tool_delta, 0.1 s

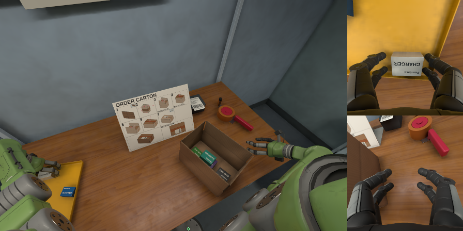R 417 688 379, -44 68 59, 89 25 38, 56, tips 18 -36 146, 18 36 147, -18 36 147, -18 -36 147. L -648 778 259, 0 100 0, -97 0 -24, 83, tips 18 49 146, 18 -49 147, -18 -50 147, -18 50 147. Base. Camera 803, 0 77 64, 100 0 0

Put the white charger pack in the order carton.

R500500500500500500499t500499500i500500500m500500500r500500500 L500500500500500500494t500495501i500503500m500502500r500497500 B500500500
